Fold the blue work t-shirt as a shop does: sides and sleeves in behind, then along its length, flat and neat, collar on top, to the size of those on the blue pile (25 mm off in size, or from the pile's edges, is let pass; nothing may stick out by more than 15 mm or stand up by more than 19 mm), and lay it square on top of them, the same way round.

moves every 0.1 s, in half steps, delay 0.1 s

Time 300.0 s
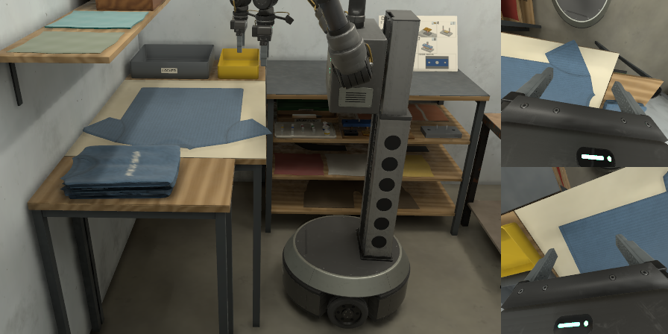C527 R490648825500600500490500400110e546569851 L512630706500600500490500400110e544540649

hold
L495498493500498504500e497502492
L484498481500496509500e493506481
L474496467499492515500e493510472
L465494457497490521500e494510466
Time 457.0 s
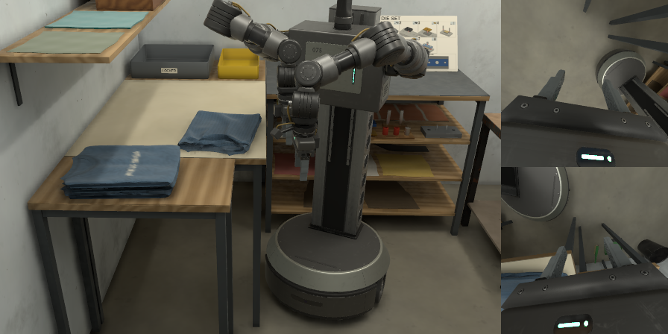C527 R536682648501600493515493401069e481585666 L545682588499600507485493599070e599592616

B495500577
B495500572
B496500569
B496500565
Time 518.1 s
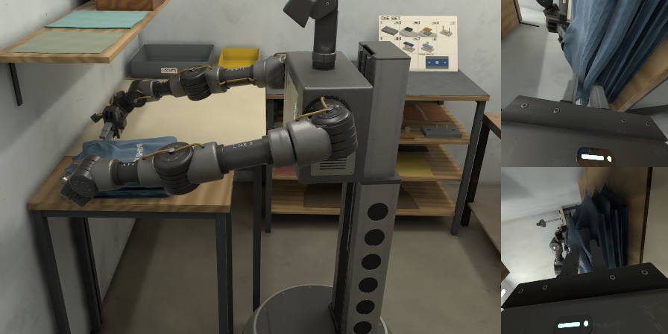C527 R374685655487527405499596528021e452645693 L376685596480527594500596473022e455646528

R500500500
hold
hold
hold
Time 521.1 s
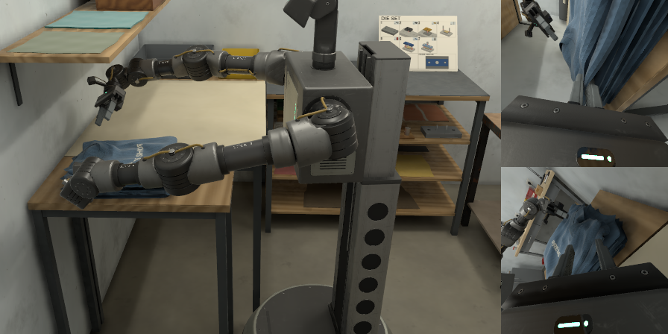C527 R373669662490545411421550534040e454628702 L376686596480527594501596473007e455647528

R502492477515478529500
R501494474514478527500
R501496474513478524500
R501498474510480520500
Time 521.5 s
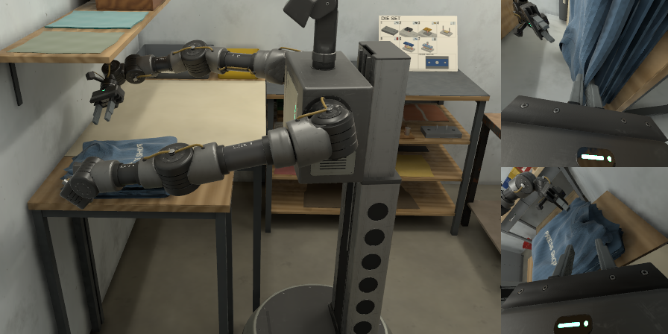C527 R373668657494552415408530524040e452625698 L376686596480527594500596473007e455647528

R501498474510480520500
R501502474508482520500
R501502474509482518500
R501502474508484515500
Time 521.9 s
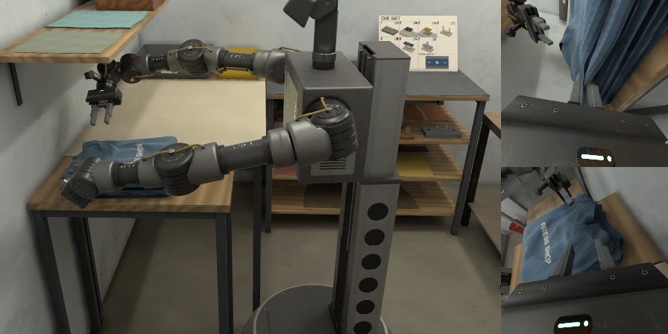C527 R373668652498557418402515513040e451623694 L376686596480527594500596473007e455647528

R501502474508484515500
R502504477507486512500
R502504477506486512500
R501504479506486510500
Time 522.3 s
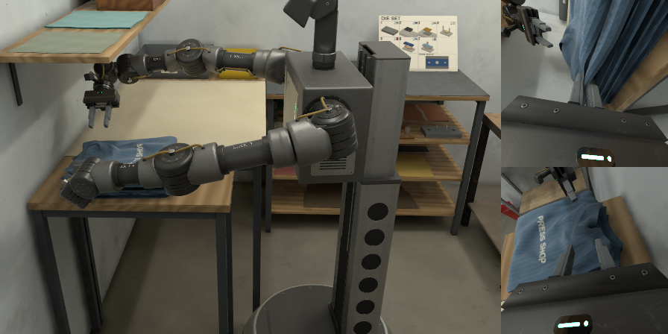C527 R373669647501562421400505503040e449622690 L376686596480527594500596473007e455647528

R501504480506488510500
R500502487
R500500496501498503500
hold
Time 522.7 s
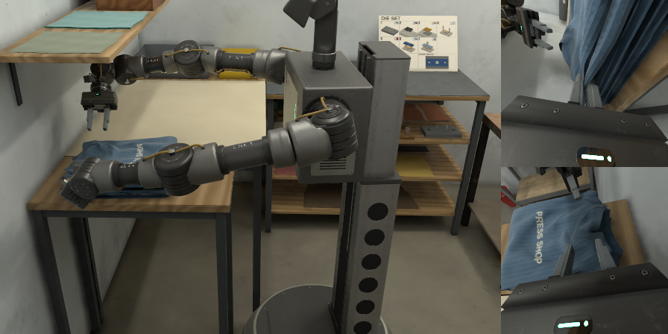C527 R373669643503564423400500496040e448622687 L376686596480527594501596473007e455647528

hold
hold
R500504500504502500500
R498508499509504500500
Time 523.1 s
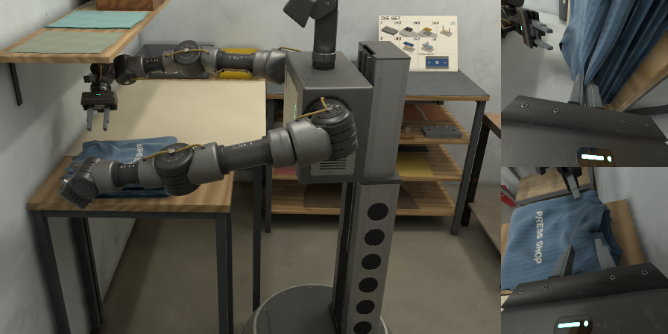C527 R373670643502565424400500497040e448622687 L376686596480527594501596473007e455647528

R497512501511506501500
R496514500513506500503
R494518504515508501500
R493520501518508500500
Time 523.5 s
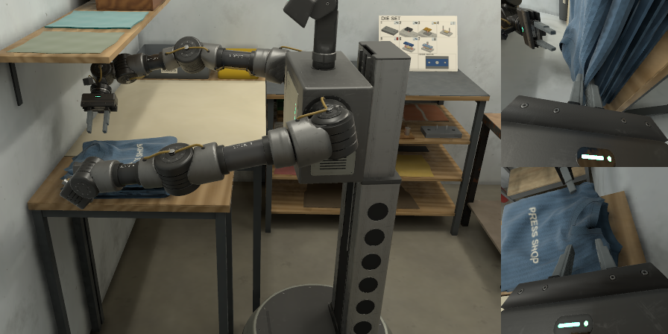C527 R372673644499571430400500501043e448618687 L376686596480527594500596473007e455647528

R495522502518508500500
R495524502516508499500
R496528505513508500500
R496528505513506500500
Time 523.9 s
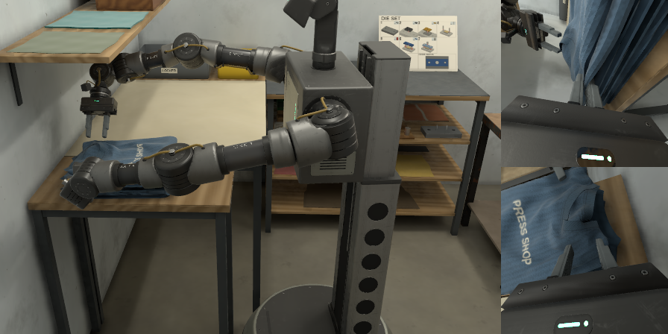C527 R371678644496578438400500507043e448614684 L376686596480527594500596473007e455647528

R498526504513504500500
R498522504512504499500
R498520504509504500500
R499518502506504501497
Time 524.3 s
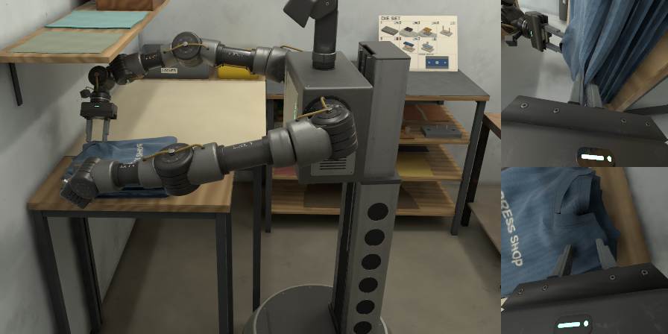C527 R371682645495583444400500510043e448614682 L376686596480527594500596473007e455647528

hold
hold
hold
R500500500
hold
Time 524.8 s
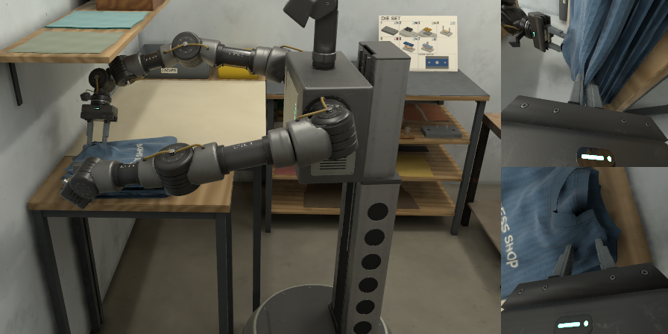C527 R371684645494584445401499510040e448613682 L376686596480527594500596473007e455647528

hold
R500500500500500500503
hold
hold
R500500500500500500497
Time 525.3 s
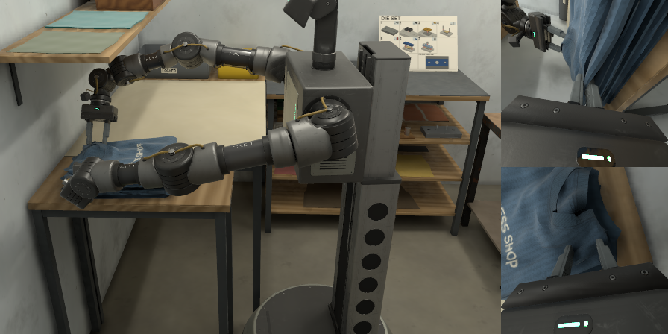C527 R371684645494584445401499510043e448614681 L376686596480527594500596473007e455647528

hold
R500504500
R500506500
R500506504500502500500
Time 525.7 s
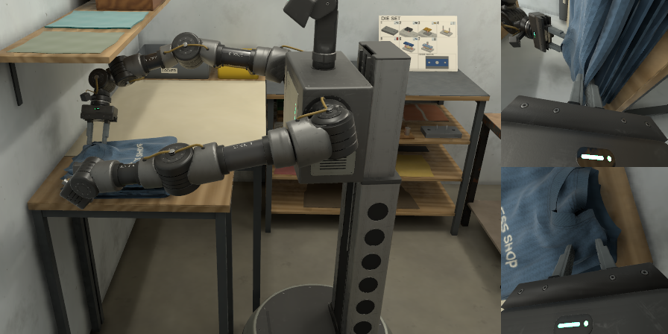C527 R371684645494584445401499510040e448614681 L376686596480527594500596473007e455647528

R499502506498504499500
R500500509498506499503 L501500503
R498500508496506500500
R497500510496506500500
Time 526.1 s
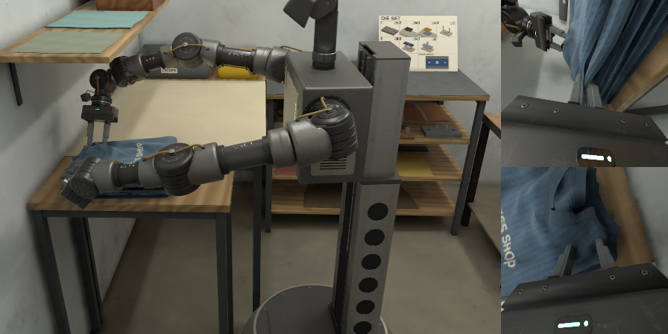C527 R370685647492583444401500514043e448614683 L376686597480527594500596473007e455647528

R499500511496508500497
R499500511497508501500e501502516
R499498511496508503490
R499500511496508500500 L500498500
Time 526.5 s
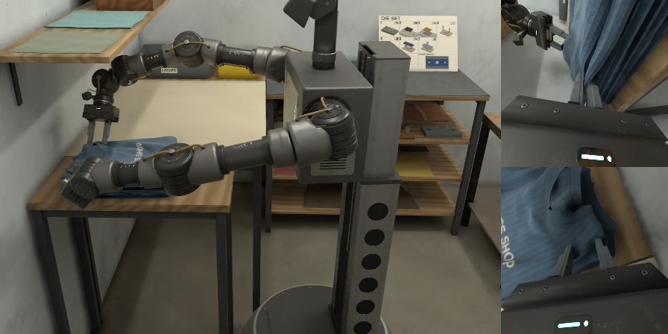C527 R370685649489581442402500519032e449615687 L376686596480527594500596473007e455647528

R498500514496508500510 L499498502
R498500513496508500500
R498500513495510502500
R497498510496508503500 L502500501
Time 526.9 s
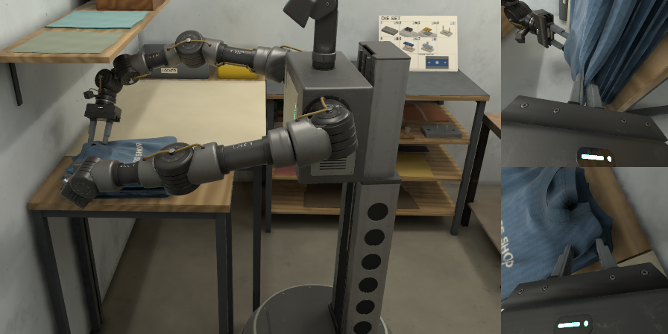C527 R370685651485579441403500525042e450615691 L376686597480527594501596473007e455647528

R499498511496508503500e506508520
R497498510497508501500e503506517
R499502511496506500500e506506514 L499500502
R498502508497506501500e505504513
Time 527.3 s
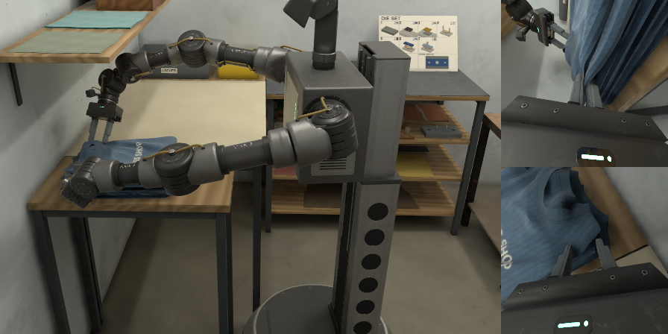C527 R369685653481577440405500530042e451616695 L376686597480527594501596473007e455647528

R499500506497504501500e503504512
hold
R501500503500502500500
hold
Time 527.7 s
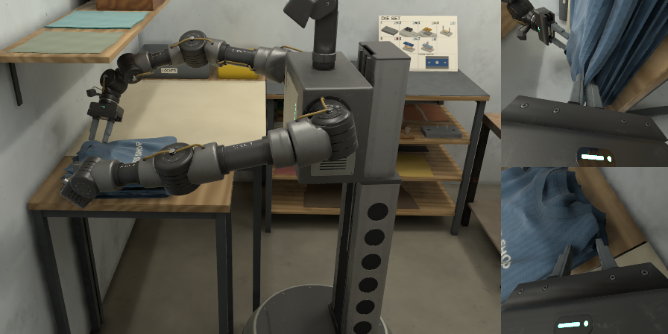C527 R369685654479577439405500532042e452616696 L376686597480527594500596473007e455647528

hold
hold
hold
R500492500498498499500
R501484503497496501497
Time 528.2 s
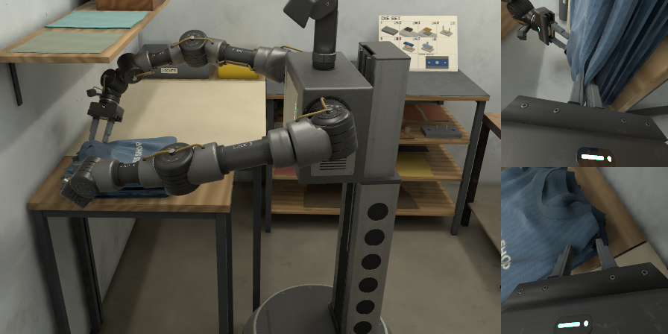C527 R369684654479576439405500532042e452616696 L376686597480527594500596473007e455647528

R501478503497496501500
R502476501497496501496
R502474496497494501500
R502476492497494501500
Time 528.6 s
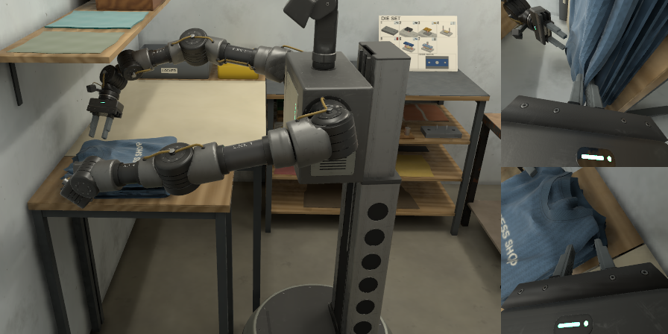C527 R369680655481575437404500529038e452614696 L376686597480527594500596473007e455647528

R500478487497492501500
R501478480497492501497
R500480473497492501500
R499484469500492500500
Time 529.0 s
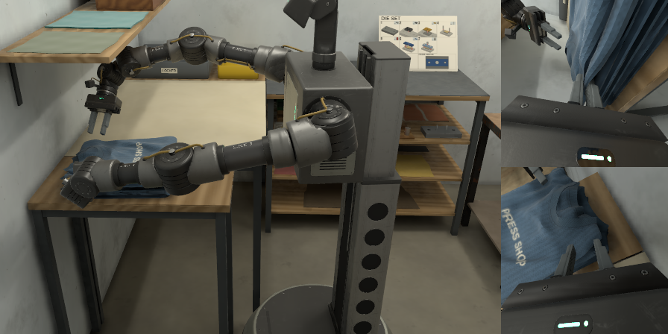C527 R369676651483574435403500524035e451613694 L376686597480527594501596473007e455647528

R499490466503492499500
R499496466503492499496
R500504467503492499500
R500510473503494499500
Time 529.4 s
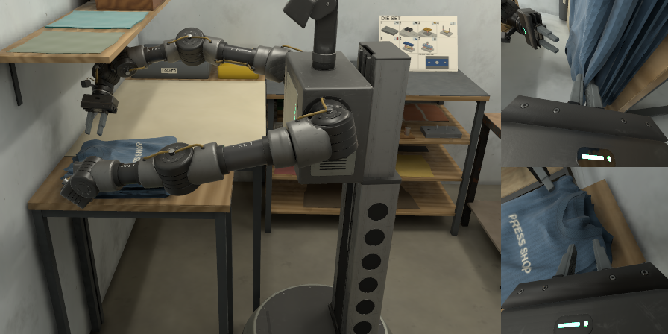C527 R369675644488575435402500518031e449613687 L376686597480527594501596473007e455647528

R500514478504494500500
R500518482504496500500
R500524487504496500500
R499526493
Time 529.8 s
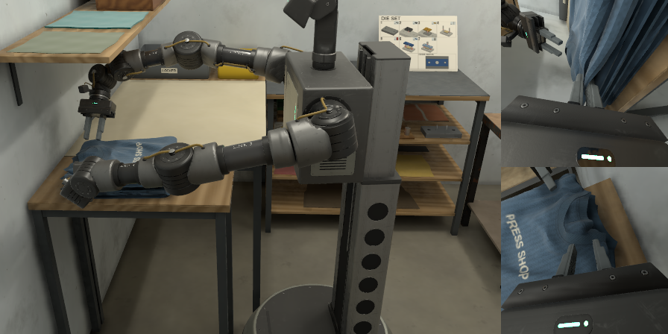C527 R369678640490577437401500515031e448615683 L376686597480527594500596473007e455647528

R499526497503498499500
R499526502504498500500
R499526502
R499524502503500499497
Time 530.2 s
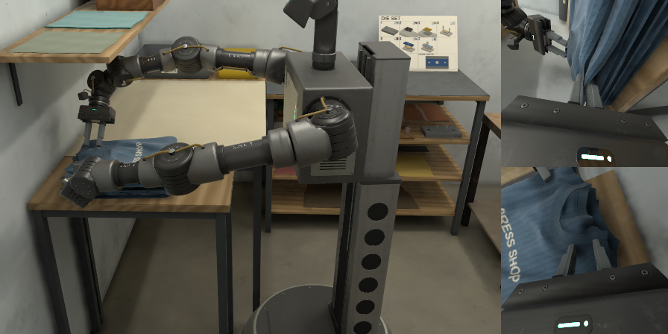C527 R369684640491578438401500514031e447619680 L376686597480527594501596473007e455647528

R500516504500502500496
R498506508500504500509
R497502510500506500500
R496502509498506499500
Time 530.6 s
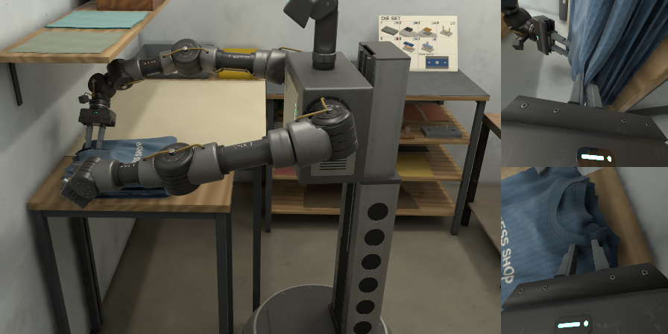C527 R368685641490578439401500516030e447620681 L376686597480527594500596473007e455647528

R495502511497506501500
R496502513497508501500
R496502513497508501500
R496502513497508501500
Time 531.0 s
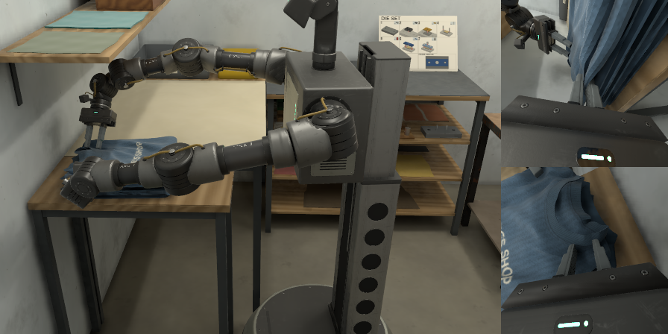C527 R367685643487577437402500521030e448620684 L376686597480527594500596473007e455647528

R495504511499508502500
R494502513500508500500
R496502513498508499500
R497504512497506501500
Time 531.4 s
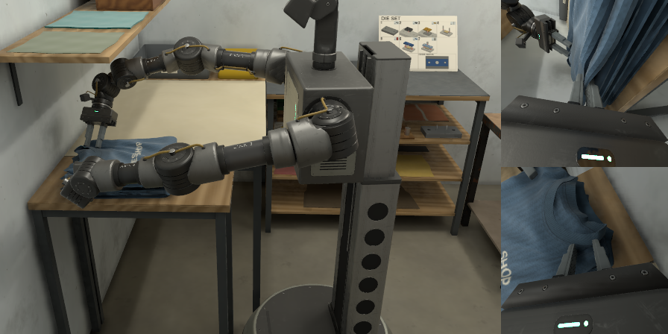C527 R367686645483576437403500526030e448620686 L376686597480527594500596473007e455647528

R495504511499506502500
R496502509500506500500
R497502507500504500500
hold
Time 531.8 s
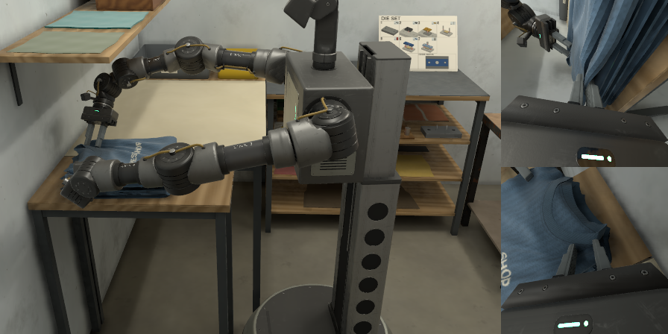C527 R366686647481575437404500529030e449620688 L376686597480527594500596473007e455647528

hold
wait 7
L502496501500500500507
L501492503500500500514
L502492501
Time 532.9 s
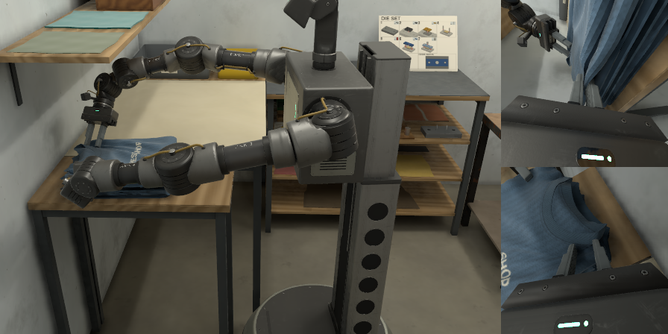C527 R366686647481575437404500529030e449620689 L376685597480527594500596473007e455647527

L500494500500500500515
L499494497
L499496493
L501496489
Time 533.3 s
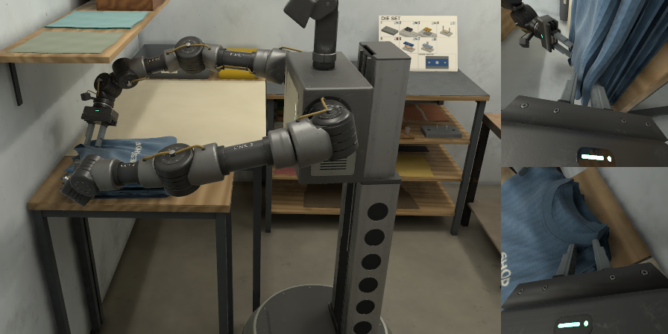C527 R366686647481575437404500529030e449620689 L376684597480527594500596473026e455646526

L501498485500498500500
L500500482
L500500478
L502500477
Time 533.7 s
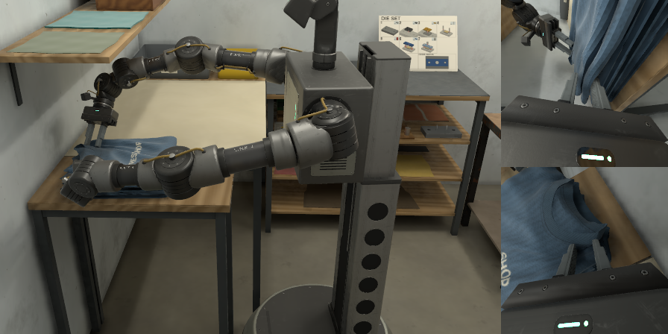C527 R366686647481575437404500529030e449620689 L376684594479527594501596473026e456647522

L502500477
L501500476
L501500476
L500498478498500499500
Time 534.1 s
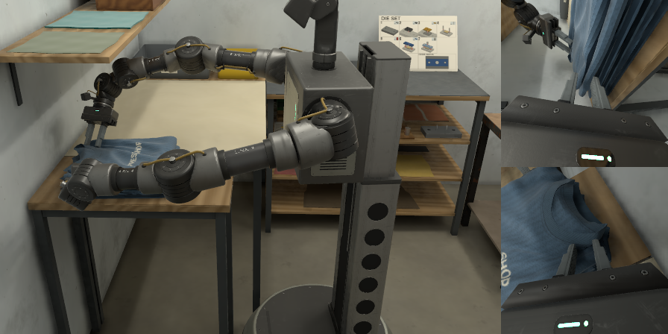C527 R366686647481575437404500529030e449620689 L376683589479527594501596473026e456647519

L501500480496500498500
L500498487
hold
hold
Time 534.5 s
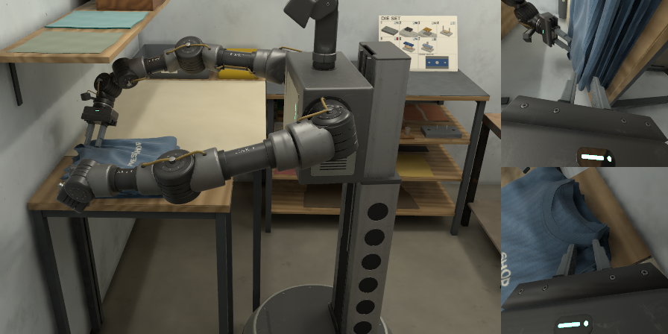C527 R366686647481575437404500529030e449620689 L377683585479528594501596471026e456646517

hold
R499496502 L501498498500500500503
R498488504 L503496493499500502505
R500480504499498502500 L507496490502498501500
R501476503496496503503 L509494491502498501507
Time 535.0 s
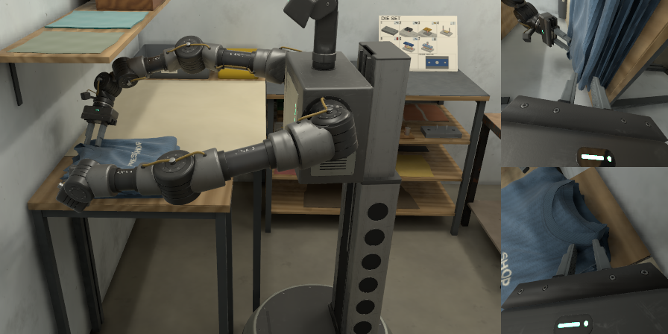C527 R366684647481575437404500529030e449618689 L377683585479529593501596471031e457647514

R503474504495494502500 L510494489
R502472505493492501505 L511492490502500501503
R504472506493492501500 L515494487502498501500
R505472504493492501508 L519492489504498502503
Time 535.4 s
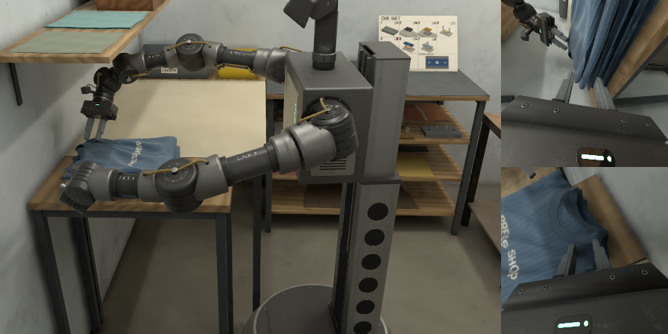C527 R366679648483572433403500525030e450617690 L379682583478527594501596472037e459650508

R507470503492492503500 L524492487504498502500
R509468504492492503505 L529492490504498500504
R514468507490492502500 L535492492e533530449
R519470507491490500504 L541490493504496502503e534536448
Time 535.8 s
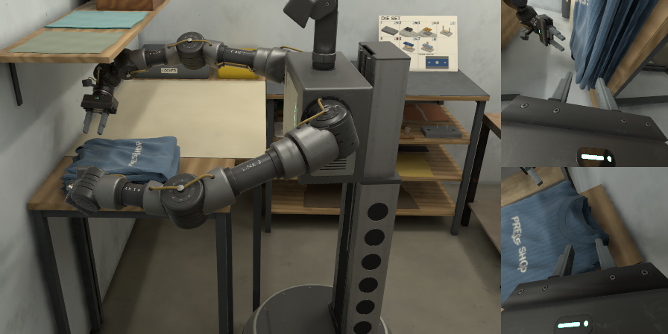C527 R368673649485569429402499520041e451616693 L384680580476525594501597474044e464656499

R523474509491490500500 L547490494504496502500e539538450
R525472508490490502505 L552490494504496500504
R530476508490490502500 L555490496504498500500
R536478508490490502504 L559490497505498503504
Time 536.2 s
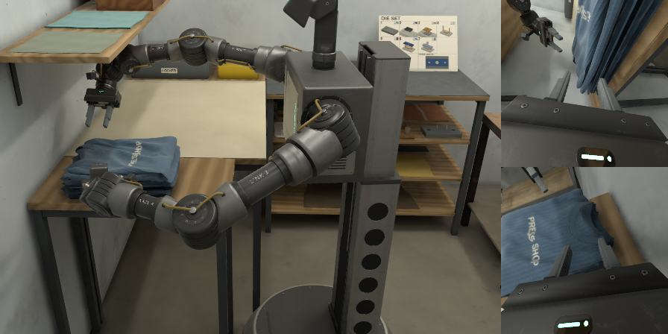C527 R372668650490564423401500513050e453613698 L393678579473523593501597476051e473664489

R539482507489490499500 L561490498505496503500
R540482508489490499504 L561492498504496502504
R540484508491490500500 L558492499504496500500
R540486510493492501504 L555492500504498500503
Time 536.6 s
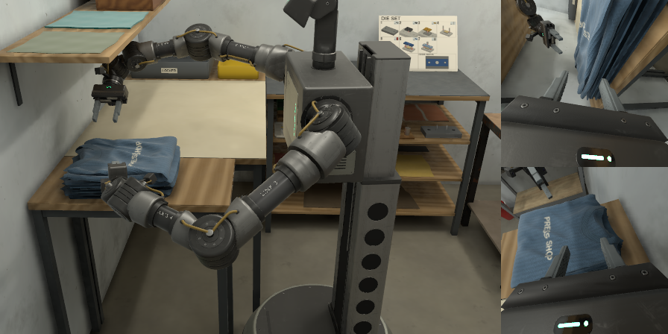C527 R380664652495558419400500506058e457611707 L406676579470520593500598479059e482671482

R540490508493492501500 L554494499504498502500
R540492508493494501503 L552492498504498502503
R539494507494494499500 L549494499502498501500
R536494508494494499503 L545494499502498501503e529508476
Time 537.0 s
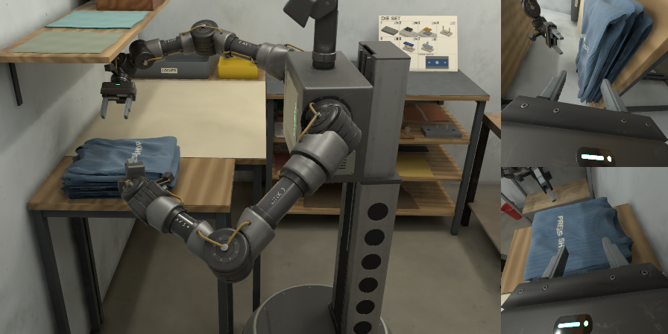C527 R388662654498554416400499502065e462610714 L416675578468518593500598481065e489676477

R534494508494494499500 L544496501502498501500
R532496507496494500500 L540496499502498501500
R531496506496496500500 L538496500502498501500
R527496504496496498500 L531496499502498501500
